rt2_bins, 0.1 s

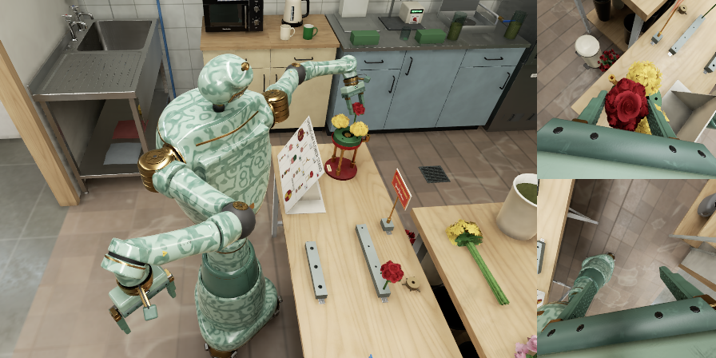R 332 -485 1313, 0 0 -100, 0 -100 0, 110. L 75 778 1149, 49 -9 -87, -17 -98 0, 65. Base. Camera 790 -587 2118, -49 52 -70, 72 70 2

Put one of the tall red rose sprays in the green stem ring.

0 128 128 128 128 128 128 0 127 128 128 128 128 128 107 128 128 128
